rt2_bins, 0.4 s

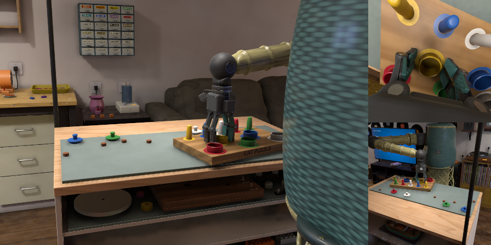R 568 -119 57, 0 1 -100, -6 -100 -1, 65. Camera -240 675 380, 76 -61 -24, -62 -79 2

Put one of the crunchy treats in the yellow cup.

0 128 128 141 128 128 128 104
